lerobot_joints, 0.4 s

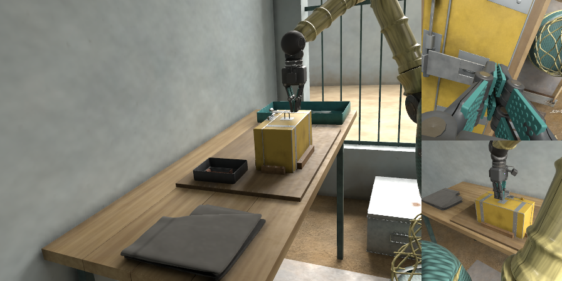R joints 167 21 23 115 -27 -64 150, 594 -164 223, 0 0 -100, -89 45 0, 1. Torso joints 413. Base. Camera 885 1210 529, 3 -96 -28, -100 0 -10
{"j1.pos": 167.2, "j2.pos": 20.7, "j3.pos": 23.4, "j4.pos": 114.9, "j5.pos": -26.6, "j6.pos": -63.6, "j7.pos": 149.6, "grip.pos": 1, "t1.pos": 413.3, "forward.pos": 0.0, "left.pos": 0.0, "turn_left.pos": 0.0}

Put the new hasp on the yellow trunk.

{"j1.pos": 166.4, "j2.pos": 20.8, "j3.pos": 23.0, "j4.pos": 116.2, "j5.pos": -27.6, "j6.pos": -61.4, "j7.pos": 150.1, "grip.pos": 0, "t1.pos": 412.9, "forward.pos": 0.0, "left.pos": 0.0, "turn_left.pos": 0.0}
